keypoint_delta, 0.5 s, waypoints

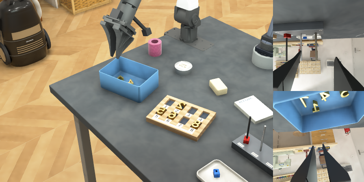R -91 673 1089, -44 69 -58, 81 2 -59, 19. L 369 703 754, -72 48 -50, 46 -21 -86, 75. Camera 797, -2 60 80, 100 4 0

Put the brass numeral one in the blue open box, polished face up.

R532448536467517545559516480 L500500500
